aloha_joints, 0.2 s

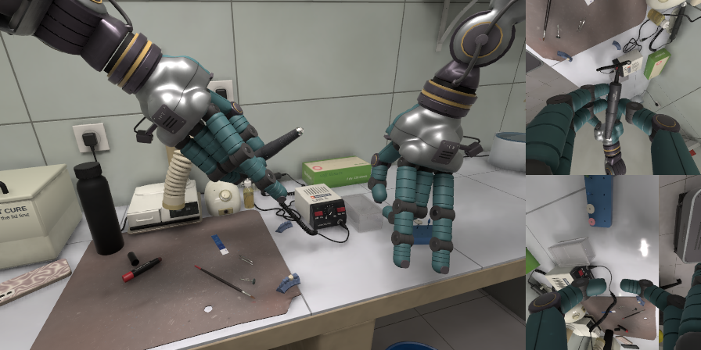R joints 15 48 10 109 123 -15 56, 714 -166 883, 24 20 -95, -95 25 -19, 26, tips 0 -28 208, 37 164 207, 0 26 211, -37 164 207. L joints 52 66 63 92 142 -45 -10, 768 104 1030, 15 -72 -67, 90 -19 40, 20, tips 0 24 232, 37 -20 234, 0 -24 233, -37 -124 232. Torso joints 186. Camera 245 223 1198, 90 -23 -38, -26 -96 -4
[0.907, 1.158, 1.091, 1.611, 2.477, -0.793, -0.179, 0.10, 0.000, 0.024, 0.232, 0.037, -0.020, 0.234, 0.000, -0.024, 0.233, -0.037, -0.124, 0.232, 0.260, 0.831, 0.168, 1.899, 2.140, -0.260, 0.985, 0.13, 0.000, -0.028, 0.208, 0.037, 0.164, 0.207, 0.000, 0.026, 0.211, -0.037, 0.164, 0.207, 0.186]

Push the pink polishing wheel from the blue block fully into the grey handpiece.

[0.909, 1.159, 1.092, 1.610, 2.478, -0.794, -0.181, 0.02, 0.000, -0.001, 0.221, 0.037, -0.005, 0.228, 0.000, 0.004, 0.220, -0.037, -0.125, 0.232, 0.355, 0.874, 0.262, 1.789, 2.138, -0.463, 0.719, 0.13, 0.000, -0.029, 0.208, 0.037, 0.164, 0.208, 0.000, 0.026, 0.210, -0.037, 0.164, 0.206, 0.187]
